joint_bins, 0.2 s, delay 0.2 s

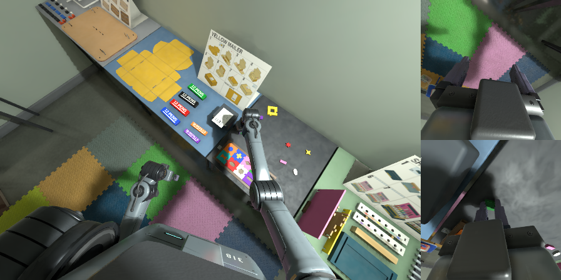R joints 31 -10 -15 50 6 -82 -17, 578 -76 18, 0 0 -100, 48 -88 0, 20. L joints -41 -3 3 132 -6 -90 1, 200 250 59, 0 0 -100, 0 -100 0, 94. Torso joints 490. Base. Camera 210 15 834, 30 9 -95, 29 -96 0

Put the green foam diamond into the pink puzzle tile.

123 130 126 145 129 116 128 0 128 128 128 128 128 128 128 255 128 128 128 128
